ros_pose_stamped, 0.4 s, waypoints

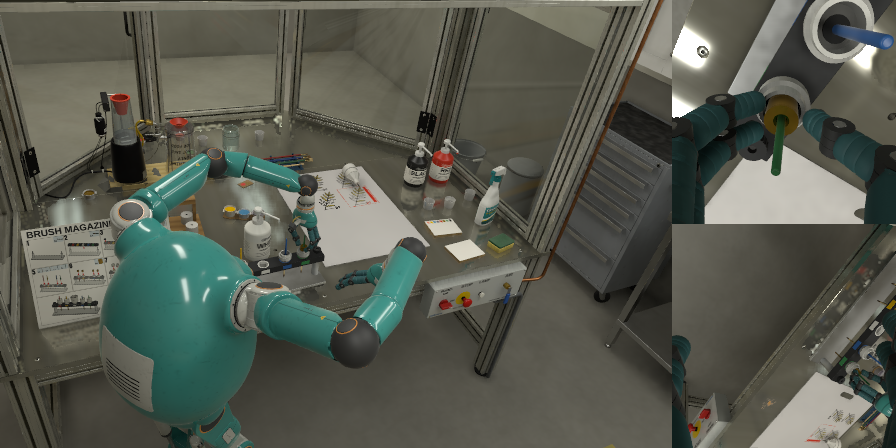R 243 -380 344, 4 41 -91, -20 90 39, 126, tips 0 -75 146, 12 74 147, -12 74 147. L 521 8 155, 0 -3 -100, 0 100 -3, 26, tips 0 22 145, 12 -20 146, -12 -22 146. Base. Camera -732 -820 1334, 71 40 -58, 56 -82 11
right_pose: {position: {x: 0.2431, y: -0.3805, z: 0.3440}, orientation: {x: -0.094, y: 0.973, z: 0.206, w: 0.042}}
right_gripper: {position: 0.1261}
right_thumb: {thumb_x: 0.0000, thumb_y: -0.0749, thumb_z: 0.1456}
right_index: {index_x: 0.0115, index_y: 0.0737, index_z: 0.1467}
right_middle: {middle_x: -0.0115, middle_y: 0.0737, middle_z: 0.1467}
left_pose: {position: {x: 0.5214, y: 0.0082, z: 0.1550}, orientation: {x: -0.002, y: -1.000, z: 0.017, w: 0.002}}
left_gripper: {position: 0.0255}
left_thumb: {thumb_x: 0.0000, thumb_y: 0.0216, thumb_z: 0.1445}
left_index: {index_x: 0.0115, index_y: -0.0204, index_z: 0.1457}
left_middle: {middle_x: -0.0115, middle_y: -0.0217, middle_z: 0.1461}
base: {forward: 0.0000, left: 0.0000, turn_left: 0.000}

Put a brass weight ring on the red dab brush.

right_pose: {position: {x: 0.2431, y: -0.3804, z: 0.3440}, orientation: {x: -0.090, y: 0.975, z: 0.199, w: 0.039}}
right_index: {index_x: 0.0115, index_y: 0.0736, index_z: 0.1468}
right_middle: {middle_x: -0.0115, middle_y: 0.0736, middle_z: 0.1468}
left_pose: {position: {x: 0.5214, y: 0.0083, z: 0.1714}, orientation: {x: -0.002, y: -1.000, z: 0.017, w: 0.002}}
left_gripper: {position: 0.0307}
left_thumb: {thumb_x: 0.0000, thumb_y: 0.0246, thumb_z: 0.1450}
left_index: {index_x: 0.0115, index_y: -0.0224, index_z: 0.1465}
left_middle: {middle_x: -0.0115, middle_y: -0.0228, middle_z: 0.1461}
base: {forward: 0.0000, left: -0.0001, turn_left: -0.001}
